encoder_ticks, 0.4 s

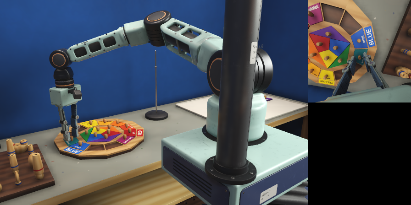R joints 9 73 66 76 -67 72 32, 575 253 49, 0 0 -100, -48 88 0, 29. Torso joints 359. Base. Camera -356 468 448, 81 -51 -30, -54 -84 -2
2151,2884,2803,2914,1285,2870,2407,29,359,0,0,2048

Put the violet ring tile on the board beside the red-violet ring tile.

2276,2817,2858,3028,1301,2886,2395,29,360,0,0,2048
